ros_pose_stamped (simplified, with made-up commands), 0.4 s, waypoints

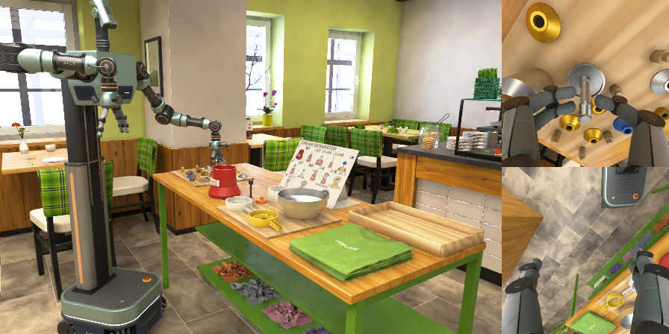R 392 -430 388, 0 0 -100, 0 100 0, 126, tips 0 -75 146, 12 74 147, -12 74 147. L 429 512 80, 0 0 -100, 0 -100 0, 24, tips 0 21 129, 12 -20 131, -12 -20 131. Base. Camera 1304 -1661 562, -28 94 -21, 96 29 0
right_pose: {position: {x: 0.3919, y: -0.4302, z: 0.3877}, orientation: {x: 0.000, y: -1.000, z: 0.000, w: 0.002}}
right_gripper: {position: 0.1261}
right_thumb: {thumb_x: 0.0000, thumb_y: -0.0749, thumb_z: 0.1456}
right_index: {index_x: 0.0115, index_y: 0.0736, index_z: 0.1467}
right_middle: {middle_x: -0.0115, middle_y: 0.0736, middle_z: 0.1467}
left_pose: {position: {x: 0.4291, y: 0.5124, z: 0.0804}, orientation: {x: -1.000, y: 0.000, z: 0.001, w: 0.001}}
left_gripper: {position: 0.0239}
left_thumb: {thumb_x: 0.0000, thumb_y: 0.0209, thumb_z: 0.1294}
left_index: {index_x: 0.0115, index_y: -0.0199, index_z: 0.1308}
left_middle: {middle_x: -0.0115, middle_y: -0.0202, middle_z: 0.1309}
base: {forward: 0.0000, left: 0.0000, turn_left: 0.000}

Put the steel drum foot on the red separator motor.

right_pose: {position: {x: 0.3919, y: -0.4301, z: 0.3877}, orientation: {x: 0.000, y: -1.000, z: 0.000, w: 0.001}}
left_pose: {position: {x: 0.4269, y: 0.5146, z: 0.0787}, orientation: {x: -1.000, y: 0.000, z: 0.001, w: 0.000}}
left_gripper: {position: 0.0145}
left_thumb: {thumb_x: 0.0000, thumb_y: 0.0202, thumb_z: 0.1295}
left_index: {index_x: 0.0115, index_y: -0.0114, index_z: 0.1308}
left_middle: {middle_x: -0.0115, middle_y: -0.0117, middle_z: 0.1309}
